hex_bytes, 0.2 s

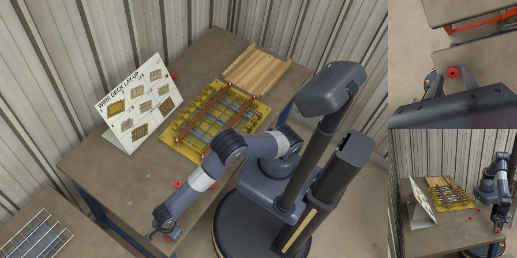R -100 1347 435, 0 100 0, -83 0 56, 46. Base. Camera 2220, 0 81 58, 100 0 0

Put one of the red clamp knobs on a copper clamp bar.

7FD80A88E80080080095A800800800
